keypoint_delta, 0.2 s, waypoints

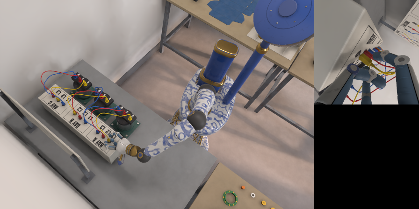R -162 1320 480, -78 43 46, -37 -90 20, 36, tips 0 28 102, 22 11 143, -22 12 146. Base. Camera 1488, 7 87 48, 100 -8 0

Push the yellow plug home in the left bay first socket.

R500500500498496501502504499t500500500i497500503m502500500 B500500500
